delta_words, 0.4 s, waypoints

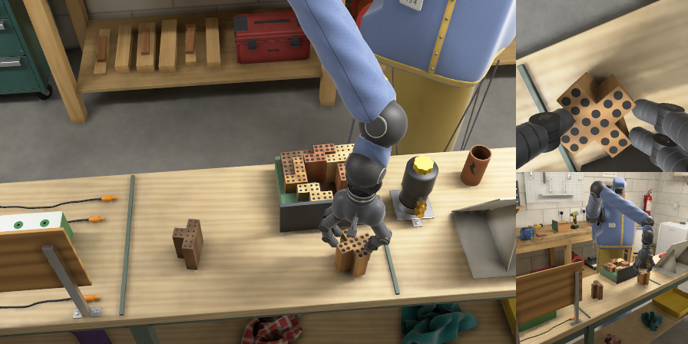R 184 1154 715, 0 100 0, -93 1 36, 55, tips 0 -39 176, 15 39 178, -15 39 178. Base. Camera 1258, -2 78 62, 100 3 0

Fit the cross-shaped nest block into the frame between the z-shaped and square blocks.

R up 16 close 15t500522494i500482496m500483496 B500500500
